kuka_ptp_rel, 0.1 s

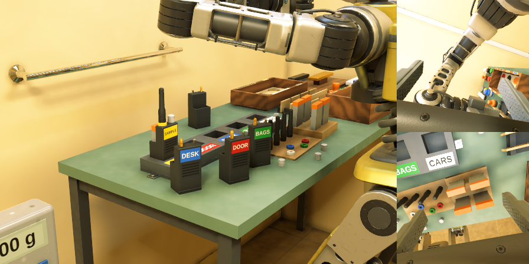R joints 109 61 -90 126 -73 98 -114, 337 -222 1037, 0 0 -100, 0 -100 0, 110. L joints 101 34 -88 121 5 27 13, 246 -105 1205, -42 -91 -3, -8 7 -99, 110. Torso joints 392. Base. Camera -348 1150 1276, 59 -75 -31, -79 -61 0

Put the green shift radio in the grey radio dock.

R: PTP_REL {A1 -0.07, A2 0.01, A3 -0.04, A4 0.02, A5 -0.09, A6 -0.06, A7 -0.01}
L: PTP_REL {A1 0.23, A2 -0.37, A3 0.76, A4 -0.49, A5 -5.70, A6 5.28, A7 -7.63}
